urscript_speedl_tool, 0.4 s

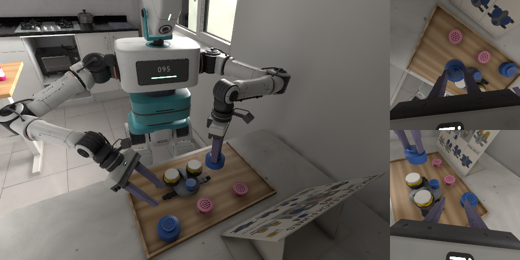R -94 573 402, 71 69 -12, -17 0 -99, 60. L 107 521 545, 0 100 0, -35 0 -94, 44. Base. Camera 673, 3 60 80, 100 -5 0

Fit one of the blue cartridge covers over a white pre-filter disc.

speedl(in_tool([0.000, 0.000, 0.000, 0.00, 0.00, 0.00]), a=5) # right
rq_move(136) # right
speedl(in_tool([-0.160, 0.025, 0.005, -0.01, 0.01, -0.89]), a=5) # left
rq_move(187) # left
set_base([0.000, 0.000, 0.000])
